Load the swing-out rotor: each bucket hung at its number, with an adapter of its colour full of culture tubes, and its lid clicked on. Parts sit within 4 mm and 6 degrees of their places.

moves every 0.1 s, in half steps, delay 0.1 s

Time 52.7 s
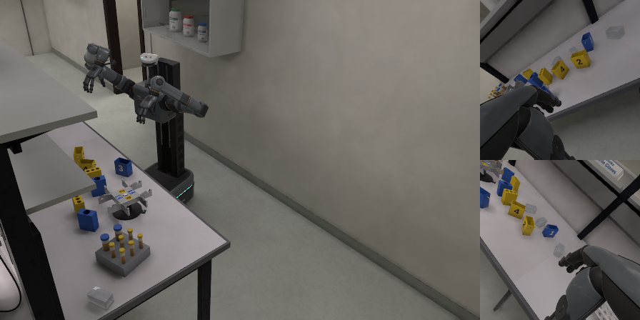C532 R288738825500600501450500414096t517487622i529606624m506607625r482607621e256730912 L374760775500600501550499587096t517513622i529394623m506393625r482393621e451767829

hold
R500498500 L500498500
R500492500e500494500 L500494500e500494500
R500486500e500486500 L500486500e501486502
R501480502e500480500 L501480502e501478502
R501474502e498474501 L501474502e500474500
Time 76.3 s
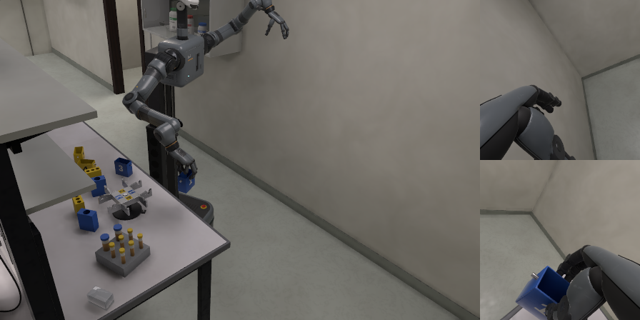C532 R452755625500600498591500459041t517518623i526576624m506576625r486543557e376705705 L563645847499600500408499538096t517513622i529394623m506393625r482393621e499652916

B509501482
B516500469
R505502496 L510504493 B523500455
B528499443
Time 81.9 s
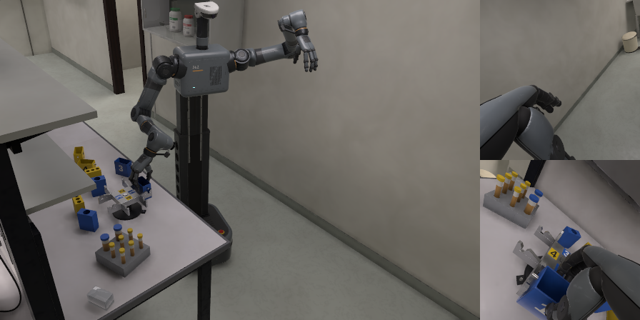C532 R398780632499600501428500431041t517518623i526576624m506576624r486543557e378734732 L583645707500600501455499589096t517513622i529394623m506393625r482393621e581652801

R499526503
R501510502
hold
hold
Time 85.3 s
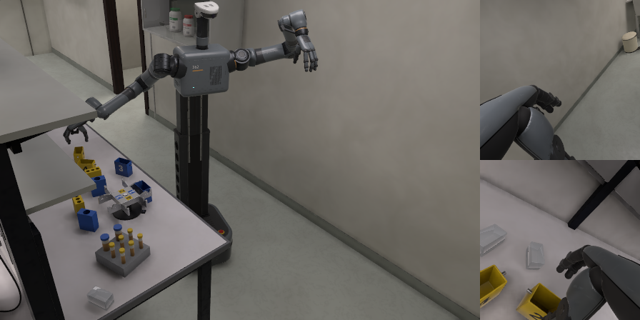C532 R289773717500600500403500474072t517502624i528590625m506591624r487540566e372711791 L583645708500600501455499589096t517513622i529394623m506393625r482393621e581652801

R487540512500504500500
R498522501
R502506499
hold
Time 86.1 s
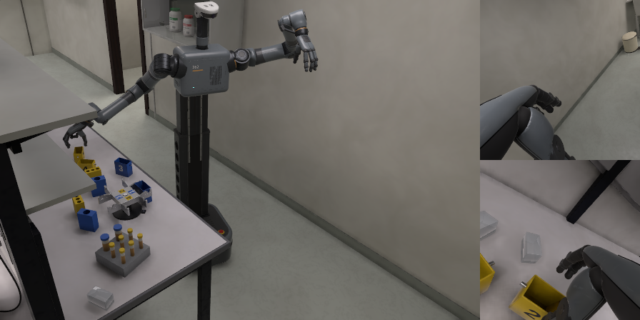C532 R290781716499600499403499474065t517505624i527587625m506587624r487540566e374715789 L583645707500600501455499589096t517513622i529394623m506393625r482393621e581652801

R502544499t500512500i499488500m500488500
R502534499t500510500i500495500m500495500
R500520500t500502500i500495500m500495500
Rt500497500i500499500m500500501
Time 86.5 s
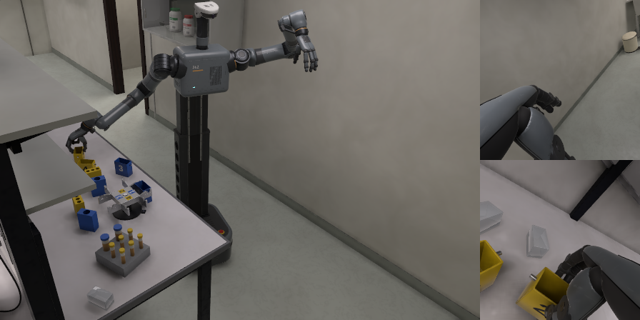C532 R290788716499600499403499474044t517516624i526576625m506577625r487540566e375718786 L583645707500600501455499589096t517513622i529394623m506393625r482393621e581652801

R500504500t501508499i500494499m500495499r500500499
Rt502521496i499490498m500490497r500500497
Rt502528493i499486497m500487496
Rt502524495i499488498m500489497r500500497
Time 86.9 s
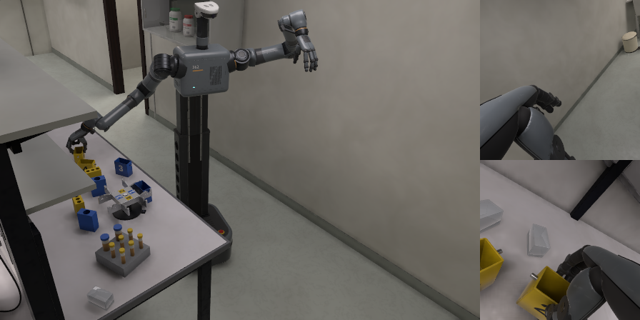C532 R290788716499600499403499474040t517518623i526575624m506575624r487540564e375718786 L584645707500600501455499589096t517513622i529394623m506393625r482393621e581652801

Ri499486498m500488497r500500497
R500496500t502520496i499488498m500489497r500500497
R500480500500498500500t502518497i499490499m500491498r500500497e491486513
R502456499500494500500t502515498i499492499m500493499r500500497
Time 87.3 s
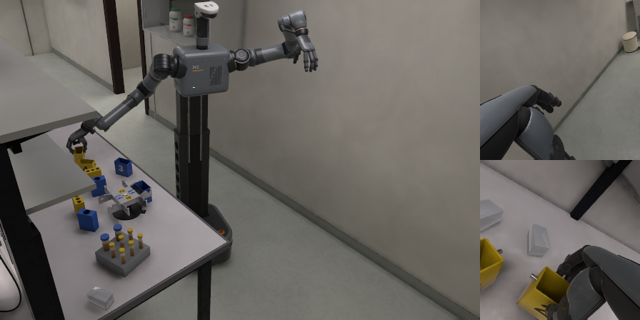C532 R290787716499600499403499474041t516517623i526574625m506575624r487540560e374717787 L583645707500600501455499589096t517513622i529394623m506393625r482393621e581652801

R508424491500482500500t501513498i499493499
R519398480500470500500t501512499m500494499r500501498e486452536
R538394459500458500500t501510499i500494499m500495499e490458528
R555406441500448500500t501510499r500501499e493472517
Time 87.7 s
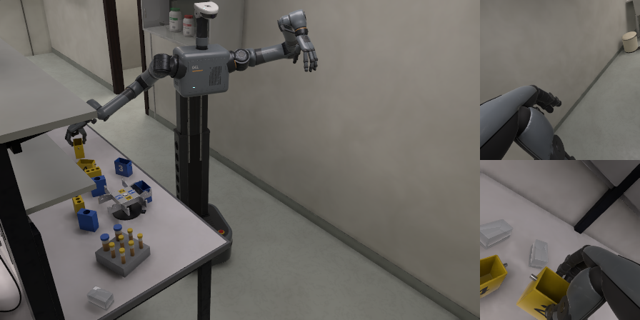C532 R294768712499600499411499454041t516516624i526574625m506575625r487541558e372708794 L583645707500600501455499589096t517513622i529394623m506393625r482393621e581652801

R569428424502442499500t501509499i500495499m500496499r500501499e496496499
R578446413502438499500r500502499e497518482
R582462408499432498500t501508499i500496499e494530468
R584476405499430498500e490538455
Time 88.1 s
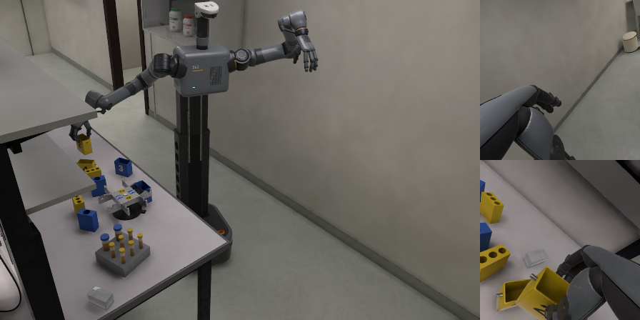C532 R311756694499600500442499419042t517516624i526574625m506575625r486543556e371711791 L583645707500600501455499589096t517513622i529394623m506393625r482393621e581652801

R586486404500428500500e473522452
R586492404500426500500t501510498i500495499e452496452
R586496404499428498500t501511498i500494499
R586498404499430498500t501512498m500495498
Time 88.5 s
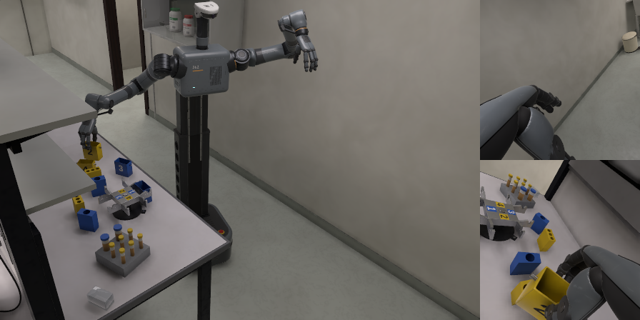C532 R330754673499600500493500400042t517516623i526574624m506575625r486543556e362712780 L583645707500600501455499589096t517513622i529394623m506393625r482393621e581652801

R587500404500430500500t501513498i500493499m500494498
R587500404500434500500
R587500404500440500500t501514498
R586502404500446500500
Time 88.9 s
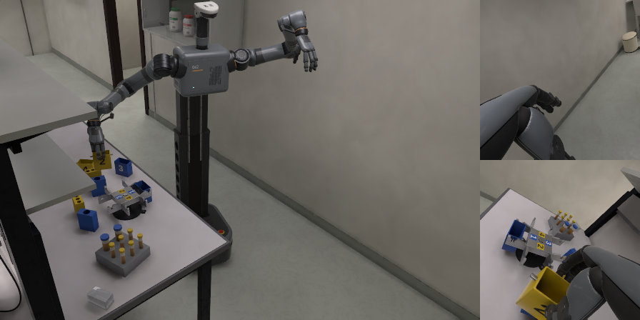C532 R349754652499600500543501409041t517517623i526574624m506575625r486543556e351710760 L583645707500600501455499589096t517513622i529394623m506393625r482393621e581652801

R582504412500454500500
R572506421499462498500
R552510444499474498500
R532510467498486501500
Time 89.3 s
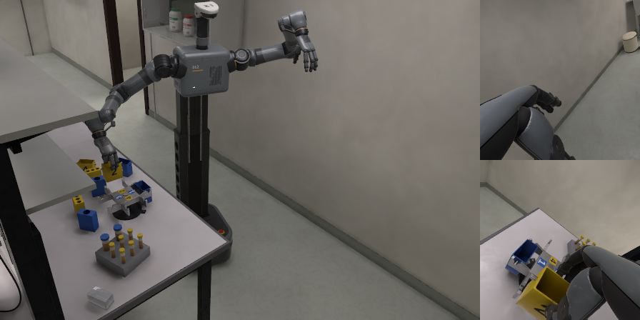C532 R365757634499600500568501427041t517517623i526574625m506575625r486543556e350710739 L584645707500600501455499589096t517513622i529394623m506393625r482393621e581652801

R513506488
R502500499
hold
R501498502
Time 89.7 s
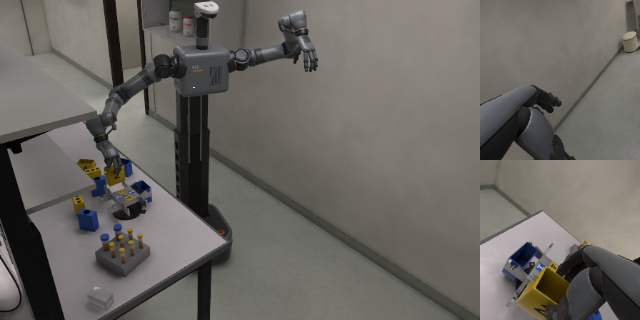C532 R366757633499600500569501427041t517517623i526574625m506575625r486543556e350711737 L583645707500600501455499589096t517513622i529394623m506393625r482393621e581652801

R500500500
R496504501499500496500
R493508504500500494500
R495512504
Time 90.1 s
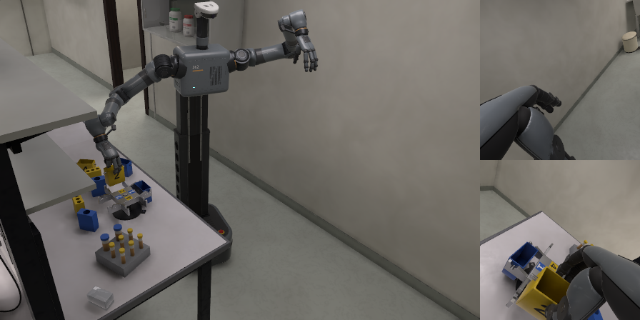C532 R365759633501600500569499427041t517517623i526574625m506575625r486543556e350711738 L583645707500600501455499589096t517513622i529394623m506393625r482393621e581652801

R499516503
R501520502
R501522502
R500532500
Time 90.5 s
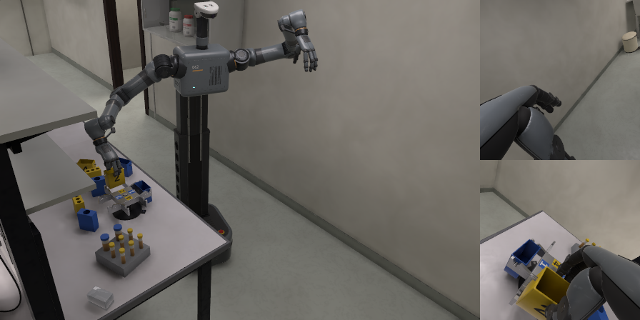C532 R365764634502600500569499427041t517517623i526574625m506575625r486543556e351713738 L583645707500600501455499589096t517513622i529394623m506393625r482393621e581652801

R500544500
R500550500
R500552500
R503552501
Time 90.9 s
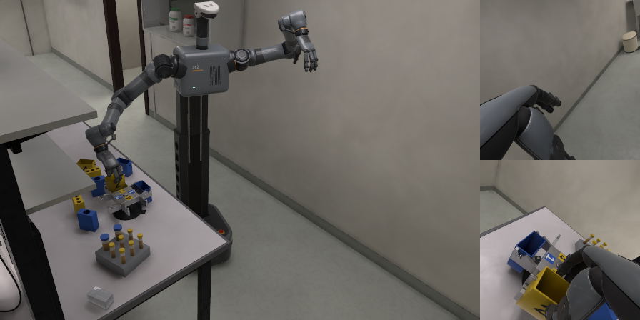C532 R365776633502600500569499427041t517517623i526574625m506575625r486543556e354716737 L583645707500600501455499589096t517513622i529394623m506393625r482393621e581652801

R501548502
R501532502
R501516502
R500506500
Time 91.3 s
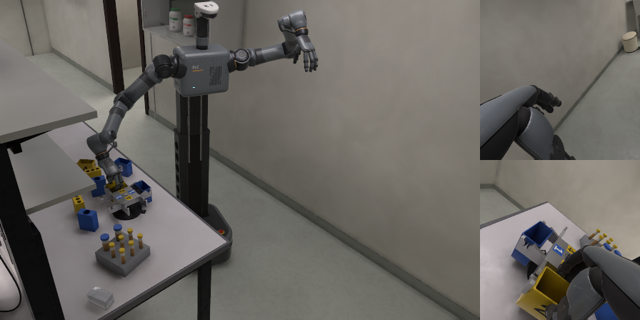C532 R365782633502600500569499427041t517517623i526574624m506575624r486543556e356718736 L583645707500600501455499589096t517513622i529394623m506393625r482393621e581652801

hold
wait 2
R500504500t501510499i500495499m500496499
Rt500503500i500498500m500498500
Rt500499500i500501500m500501500
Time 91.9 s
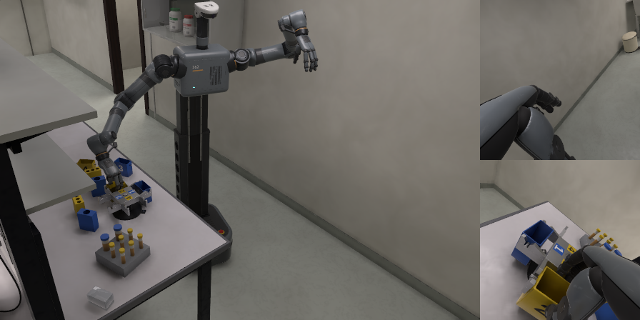C532 R365782633501600499569499427043t516516624i526575625m506575625r486543556e356718736 L584645707500600501455499589096t517513622i529394623m506393625r482393621e581652801

R501498502t500499500i500501500
R500484500t500499500i500502500m500502500
R498464501t500498500i500503500m500503500
R487442504500502500500t500495500i501506500m500506500r500499502
R468432512500504500500t500492500i501510500m500510500r500499505
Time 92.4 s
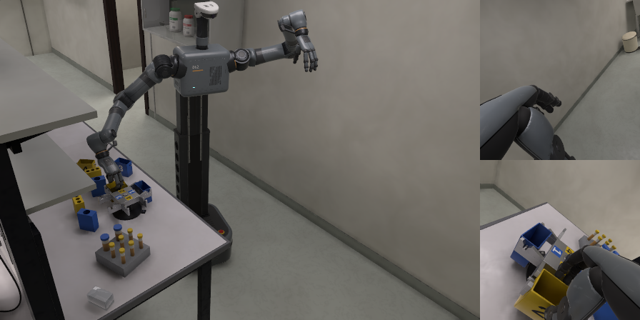C532 R365777634501600500568499427048t516514624i526578625m506578625r486543556e354716737 L583645707500600501455499589096t517513622i529394623m506393625r482393621e581652801

R436446524500506500500r500497506
R408470535500506500500r500498506
R396488549500508500500r500499505
R398498563500510500500
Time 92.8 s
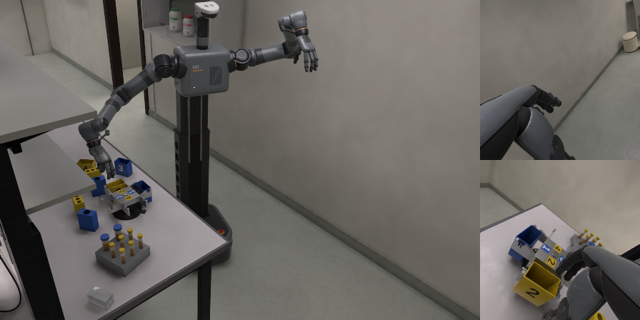C532 R346767641501600499564499423064t516506624i527587625m506587625r487540564e350711744 L584645707499600501455499589096t517513622i529394623m506393625r482393621e581652801

R412502582500512500500r500500502
R428504593500510500500
R444516591501508502500
R459530578501506502500
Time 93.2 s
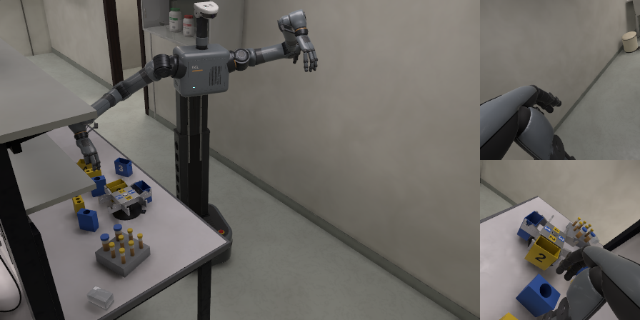C532 R330769660501600499558499419064t516506624i527587625m506587625r487540566e350710758 L583645707500600501455499589096t517513622i529394623m506393625r482393621e581652801

R475538548500504500500
R488536516502502499500
R496524501
R499508498
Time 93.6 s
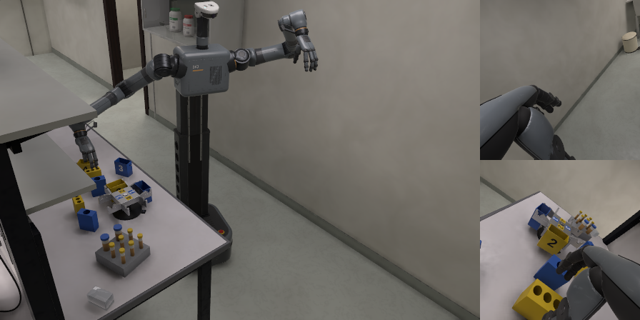C532 R326775667501600499557499418064t516506624i527587625m506587625r487540566e352711761 L583645707500600501455499589096t517513622i529394623m506393625r482393621e581652801

hold
hold
hold
hold
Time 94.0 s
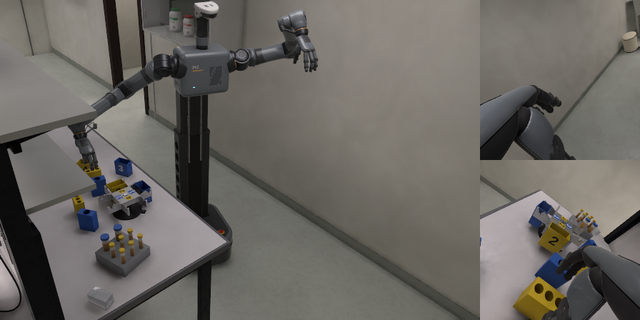C532 R326775667501600499557499418064t516506624i527587625m506587625r487540566e352711761 L584645708500600501455499589096t517513622i529394623m506393625r482393621e581652801

hold
hold
hold
hold
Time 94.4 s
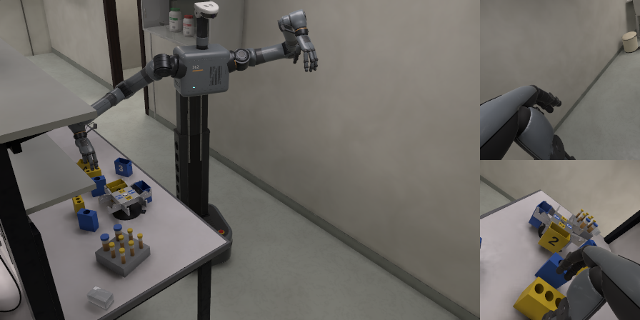C532 R326776667501600500557499418064t516506624i527587625m506587625r487540566e352711761 L583645707500600501455499589096t517513622i529394623m506393625r482393621e581652801

hold
hold
R501512497499502503500t501502500i500498500m500498500
R501526496t501507500i499492500m500493500
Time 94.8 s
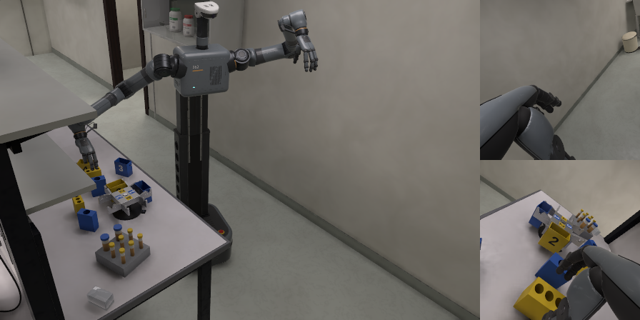C532 R326776667500600499557499418064t516506624i527587625m506587625r487540566e352711761 L583645707500600501455499589096t517513622i529394623m506393625r482393621e581652801

R501534497t500512500i499488500m500488500
R502536499t500512500i499488500m500488500
R500528500t500510500i499493500m500489500
R500518500t500504500i500495500m500495500
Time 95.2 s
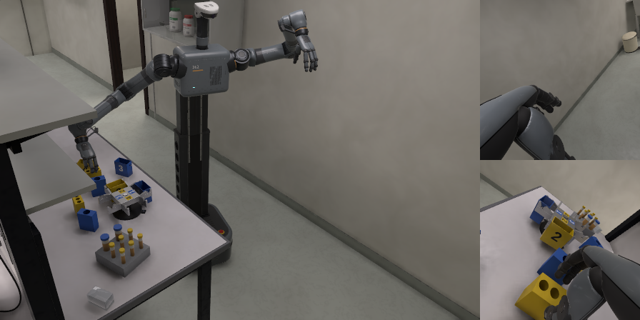C532 R326783666500600499556499417039t517518624i526574625m506574625r487540566e354714759 L583645707500600501455499589096t517513622i529394623m506393625r482393621e581652801

R501508502t500502500i500497500m500499500
R501504502t501508498i500496499m500495498r500500499
Rt502519495i499491498m500490496r500500497
Rt502525493i499488497m500487496
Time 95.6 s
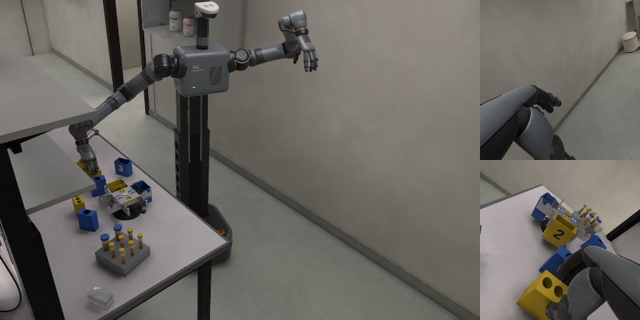C532 R327784666499600499556499417034t517521623i526571624m506571624r487540566e354714758 L584645707500600501455499589096t517513622i529394623m506393625r482393621e581652801

Rt502523494m500489496r500500497
Ri499488497m500488496r500500497
Rt502521495i499489498m500488497r500500497
Rt502520495m500489497r500500497
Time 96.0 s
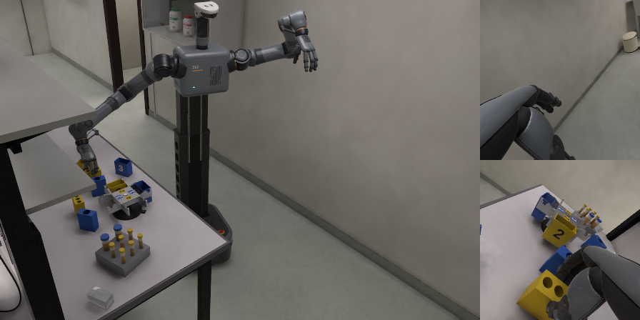C532 R326785666499600499556499417032t517521623i526570624m506570624r487540561e354714758 L583645707500600501455499589096t517513622i529394623m506393625r482393621e581652801

Rt502518496i499491498m500490497r500500497
Rt502517496i499492498m500491497
Rt501515497i499493499m500492498r500501498
Rt501514498m500493498
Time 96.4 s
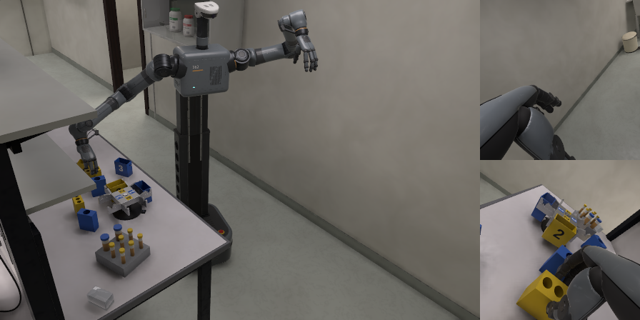C532 R326785666499600499556499417033t517521623i526570624m506570624r487540558e354714758 L583645707500600501455499589096t517513622i529394623m506393625r482393621e581652801

Rt501513498i500494499r500501499
R500492500t501512498r500502499
R500472500i500495499m500494499
R501442497500498500500t501511498
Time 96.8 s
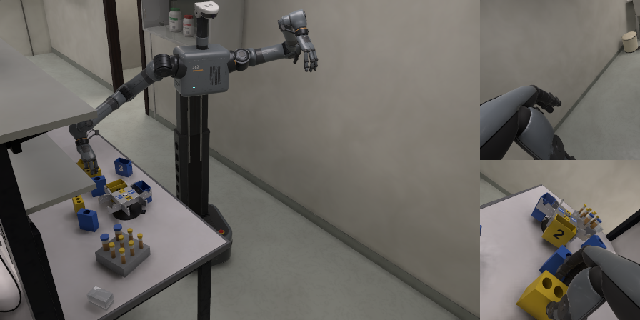C532 R326782666499600499556500417033t516521624i526570625m506570625r486542557e353713759 L583645707500600501455499589096t517513622i529394623m506393625r482393621e581652801

R506410494500496500500m500495498
R517390486500494500500t501510498m500495498
R533386473500492500500t501509498i500496499
R553404456500492500500
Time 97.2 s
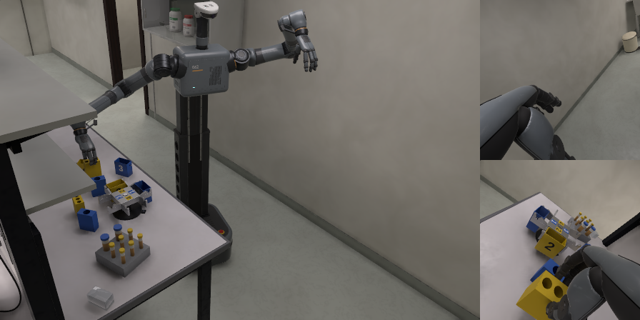C532 R329763664499600499559500419034t516520623i526570625m506570625r486543556e349707762 L583645707500600501455499589096t517513622i529394623m506393625r482393621e581652801

R575432437501490497500t502512498i500495499e481482466
R588460425501490497500t502514498i500494499m500493498e484492448
R594484419500490500500t501515497i499493499e491502438
R592500419500492500500e498508434
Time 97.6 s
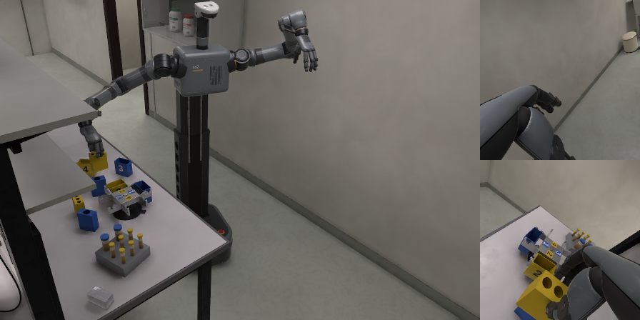C532 R346750650500600500564500424033t517521623i526571625m506570625r486543556e346705751 L583645707500600501455499589096t517513622i529394623m506393625r482393621e581652801

R588506427499492498500t501514497e503508434
R570510443497494499500t501513498
R545516463t501512498i500494498m500494498
R522516483t501511498
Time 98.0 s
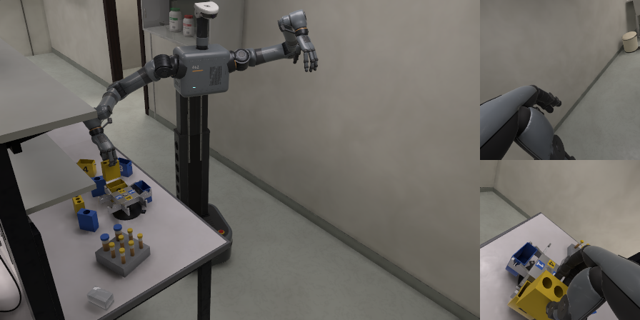C532 R363752635500600500568500427033t517521623i526571625m506570625r486543556e347707739 L584645707500600501455499589096t517513622i529394623m506393625r482393621e581652801

R507506496t501511498i500495499
Rt501512498
Rt501513497i500494499
hold
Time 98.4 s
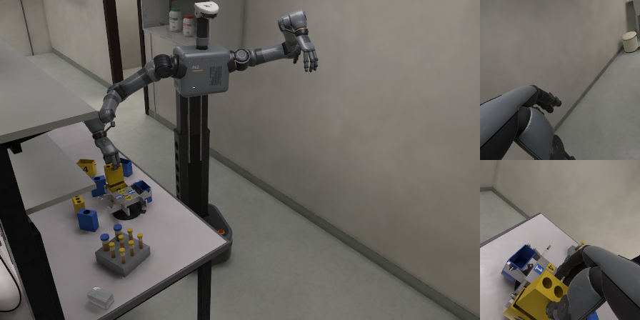C532 R365754634500600499568499427033t517521623i526571625m506570625r486543556e348707739 L583645707500600501455499589096t517513622i529394623m506393625r482393621e581652801

Rt501513498
hold
R502502499500498500500
R502506499500494500500
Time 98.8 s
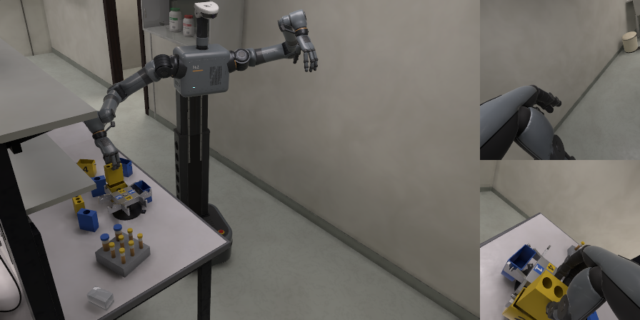C532 R365754634500600499569499427033t517521624i526571625m506570625r486543556e348707739 L583645707500600501455499589096t517513622i529394623m506393625r482393621e581652801

R502514499500494500500
R502528499500496500500
R502538499t501511498
R500544500
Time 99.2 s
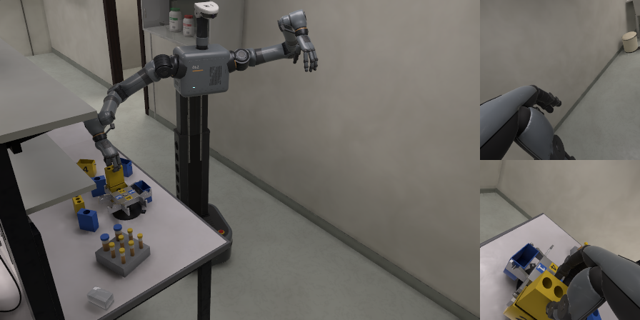C532 R366759633500600499571499430033t517521624i526571625m506570625r486543556e349709737 L583645707500600501455499589096t517513622i529394623m506393625r482393621e581652801

R501548502i500495499
R501550502
R500548500
R500550500
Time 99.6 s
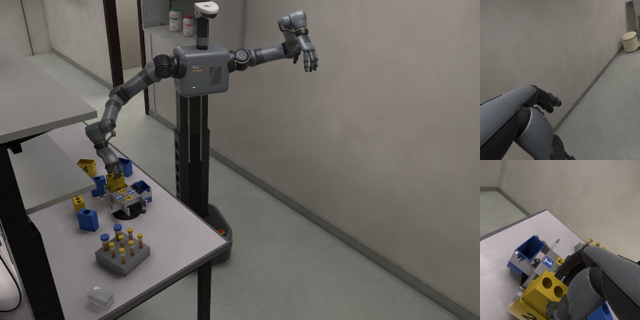C532 R366771634500600499571499430033t517521624i526571625m506570625r486543556e351712737 L583645707500600501455499589096t517513622i529394623m506393625r482393621e581652801

R500540500
R500524500
R500512500
hold
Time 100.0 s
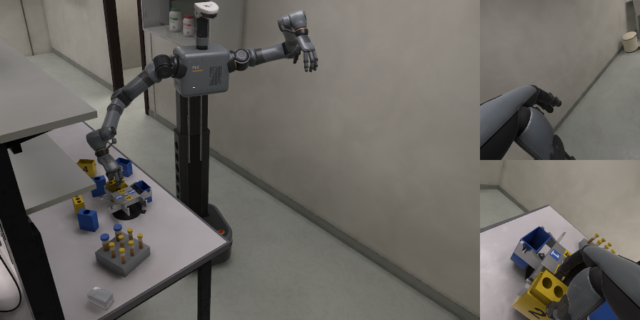C532 R365777633500600499571499430033t517521624i526571625m506570624r486543556e353714736 L583645707500600501455499589096t517513622i529394623m506393625r482393621e581652801

hold
R501502502
hold
Rt500506499i500497499m500497499
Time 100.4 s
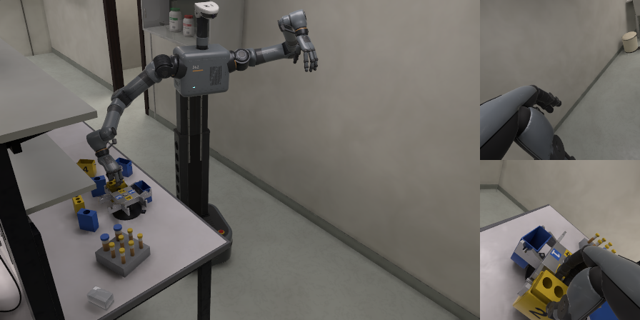C532 R366777633500600499571499430033t517521624i526571625m506570624r486543556e353714736 L583645707500600501455499589096t517513622i529394623m506393625r482393621e581652801

R501504502t501500500i500500501m500499500
Rt500499500i500501500m500501500
R500502500t500499500i500502500m500502500
R500490500t500498500i500502500m500502500
R498472501t500497500i500503500m500503500
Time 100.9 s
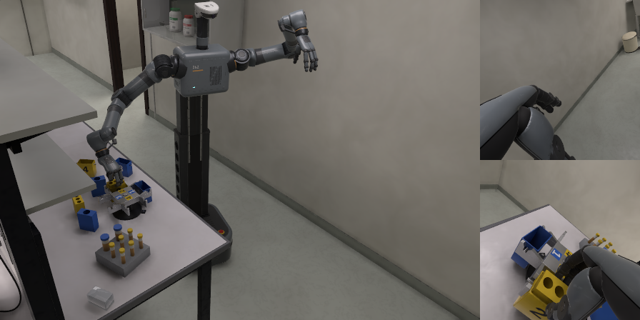C532 R366777634500600499571499430037t517519624i526573625m506572625r486543556e353714736 L583645707500600501455499589096t517513622i529394623m506393625r482393621e581652801

R487458506500504500500t500492500i501508500m500509500r500499504
R465452517500510500500t500488500i501513500m500514500r500499505
R437460532500516500500t500491500r500499505
R410478547500524500500r500499505
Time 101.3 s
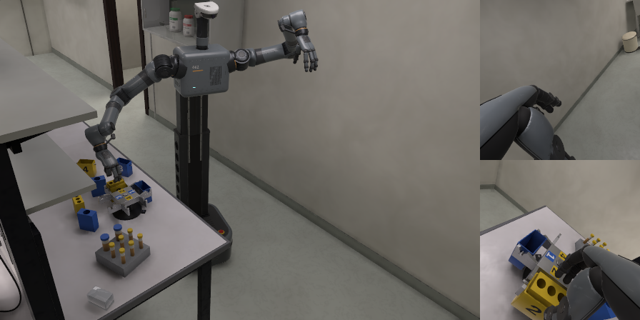C532 R360768636500600499567499426058t517509624i527583625m506584625r487542561e350711742 L584645707500600501455499589096t517513622i529394623m506393625r482393621e581652801

R400504550500526500500r500499505
R409526545503524501500
R437538532503520501500
R467540516500512500500
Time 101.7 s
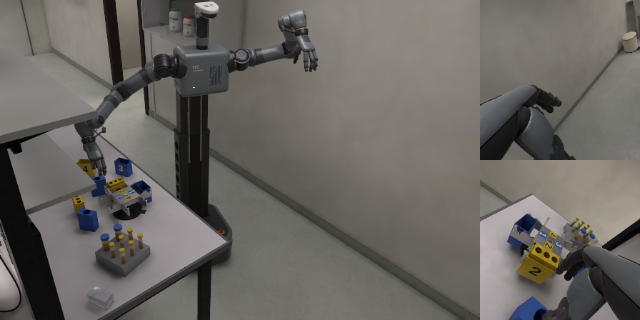C532 R339772647500600500551500414064t517506624i527587625m506587625r487541566e350710750 L583645707500600501455499589096t517513622i529394623m506393625r482393621e581652801

R490528503r500500501
R500514500
R500502500501500502500
hold
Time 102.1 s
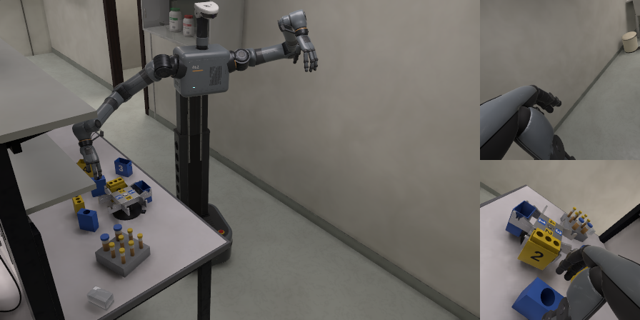C532 R338776647500600499549500413064t517506624i527587625m506587625r487541567e350712750 L584645707500600501455499589096t517513622i529394623m506393625r482393621e581652801

hold
hold
R502514499502502499500t500503500i500499500m500497500
R502528499t500508500i499493500m500492500
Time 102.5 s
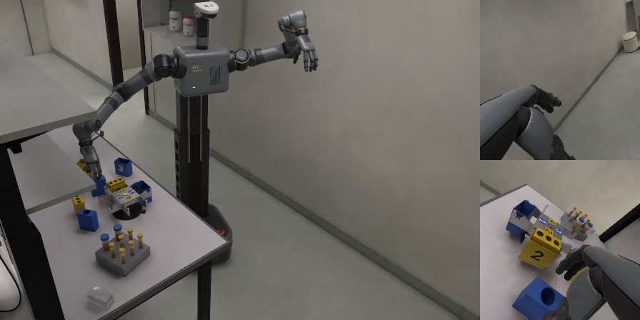C532 R338776647499600500549500413064t517506624i527587625m506587625r487541567e351712750 L583645707500600501455499589096t517513622i529394623m506393625r482393621e581652801

R502536499t500512500i499489500m500488500
R502536499t500511500i499489500m500488500
R500528500t500510500i499489500m500493500
R498518501t500502500i499494500m500495500
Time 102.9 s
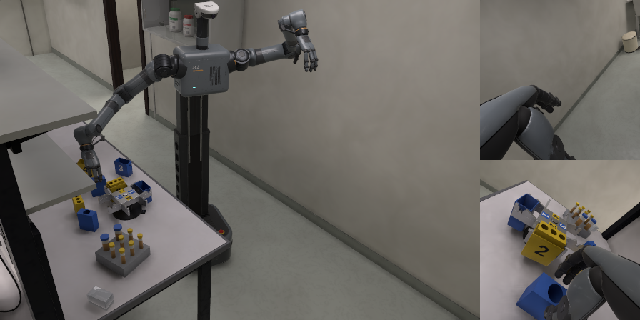C532 R338783647500600500549501413039t517518624i526575625m506574625r487541567e352714748 L583645707500600501455499589096t517513622i529394623m506393625r482393621e581652801

R500508500t500503500i500496500m500496500
R501504502t501509498i500494498m500495498r500500499
Rt502520495i499490497m500492497r500500497
Rt502523494i499489497m500490497
